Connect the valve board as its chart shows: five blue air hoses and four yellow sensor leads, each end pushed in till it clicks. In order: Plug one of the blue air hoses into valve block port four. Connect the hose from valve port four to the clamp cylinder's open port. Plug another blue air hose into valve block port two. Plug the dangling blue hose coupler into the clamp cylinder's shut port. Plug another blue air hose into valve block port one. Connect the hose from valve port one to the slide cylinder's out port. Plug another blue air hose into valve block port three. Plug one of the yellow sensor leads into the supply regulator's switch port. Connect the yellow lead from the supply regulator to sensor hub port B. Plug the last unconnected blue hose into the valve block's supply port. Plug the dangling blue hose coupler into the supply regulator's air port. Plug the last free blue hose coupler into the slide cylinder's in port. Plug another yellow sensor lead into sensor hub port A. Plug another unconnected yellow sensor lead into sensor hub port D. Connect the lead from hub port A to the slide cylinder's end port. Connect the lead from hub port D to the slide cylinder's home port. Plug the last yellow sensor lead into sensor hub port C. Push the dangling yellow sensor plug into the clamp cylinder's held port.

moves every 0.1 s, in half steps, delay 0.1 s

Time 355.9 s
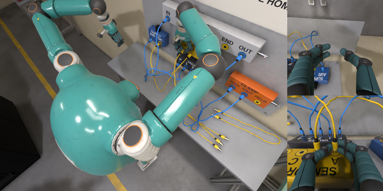C560 R535658408505600505429500571008t500487644i512513646m488512646e543604332 L442655434509599508431500573025t500522645i512480646m488479646e362597430

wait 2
R500502500
Rt500525486i500480491m500479490
R501502501t500509496i500493497m500492497
R500500500t500499500i500501500m500501500
R492488490t500498500i500502500m500502500
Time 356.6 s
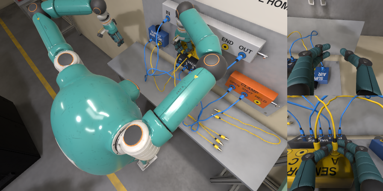C560 R535658408506600506429500571010t500486645i512513646m488512646e543604332 L442655434509599508432500573025t500522645i512480646m488479646e362597430

R481472477500502500500t500497500i500503500m500503500
R471456455500508500500t500496500i500504500m500504500e517464467
R471452433500516500500t500496500i500505500m500506500e525458452
R482466416499524501500t500496500i500504500m500505500e534468436
R493482404500528503500t500497501e539478425
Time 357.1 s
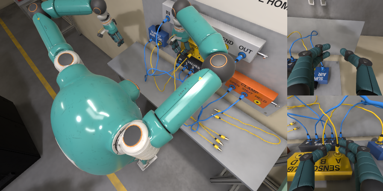C560 R529649397507600505436500577019t500481645i512518646m488518647e549596321 L442655434509599508432500573025t500522645i512480646m488479646e362597430

R502498399499532501500m500502500
R507508398499534501500i500501500
R507512401499532501500
R510514400499532501500
R512516400500532503500
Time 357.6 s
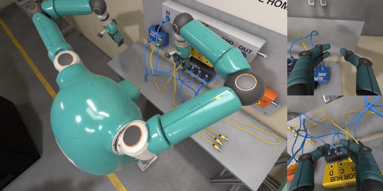C560 R529650370507600504461499592024t500478646i512520646m488520647e558594298 L442655434509599508432500573025t500522645i512480646m488479646e362597430

R515518400500532503500e515496406
R518520403499534501500
R520524404499534501500
R528528407499532501500
R535534411499532501500
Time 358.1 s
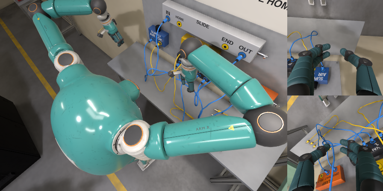C560 R534655343507600502491498600024t500478646i512520646m488520647e560595271 L442655434509599508432500573025t500522645i512480646m488479646e362597430

R543540417500532500500
R549546426500532500500
R553552432499532501500
R557558438500532500500
R557564446500532500500
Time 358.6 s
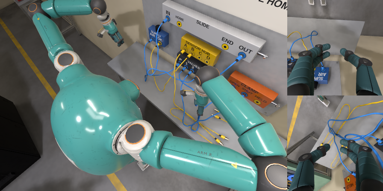C560 R546668322506600501521498598024t500478646i512520646m488520647e555600247 L442655434509599508432500573025t500522645i512480646m488479646e362597430

R556568451500532500500
R556572453500532500500
R556574456501532499500
R556574459501532499500
R555576461501532499500e501512496
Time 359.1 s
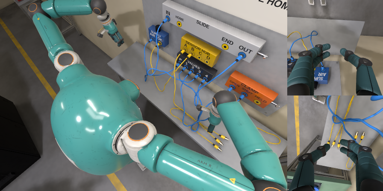C560 R561687309506600500550498587024t500478646i512520646m488520647e552605239 L442655434509599508432500573025t500522645i512480646m488479646e362597430

R552580464500532500500
R548580468501528499500
R541578473501520499500
R534572477501512499500
R522556485
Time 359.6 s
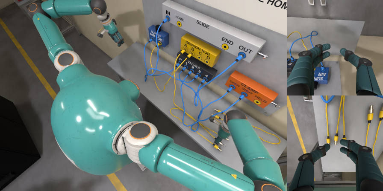C560 R574708300505600499569497572024t500478646i512520646m488520647e555610241 L442655434509599508432500573025t500522645i512480646m488479646e362597430

R512538492
R506520497500500500500
R501508499
hold
hold
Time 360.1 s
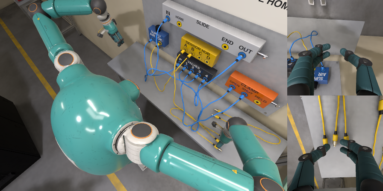C560 R577716299505600499570497571024t500478646i512520646m488520647e556613242 L442655434509599508432500573025t500522645i512480646m488479646e362597430

hold
R496512507500512500500t500503499i500499500m500498500
R492524515500520500500t500509497i500495498m500494498
R494532513500516500500t500503499i500498500m500498500
R497532506500510500500t500508497i500493498m500493498
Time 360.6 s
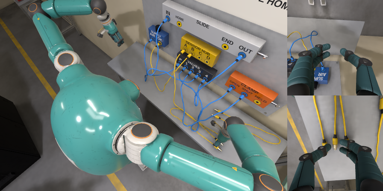C560 R576720301505600498577497564016t500484644i512517645m488517646e557616245 L442655434509599508432500573025t500522645i512480646m488479646e362597430

R499528501t500500501i500500501m500499500
R499522501t500497502i500501501m500501501
R500514500
R499510499t500495502m500503501
Rt500502501i500497501m500496500
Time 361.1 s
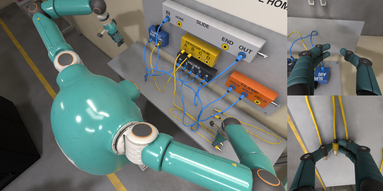C560 R576724301505600498578497562015t500484644i512516646m488517647e558618247 L442655434509599508432500573025t500522645i512480646m488479646e362597430

Rm500495500
Rt500503501i500496501
Rt500499501i500495500m500499500
Ri500494500m500501500
Rt500504499i500497499m500496499
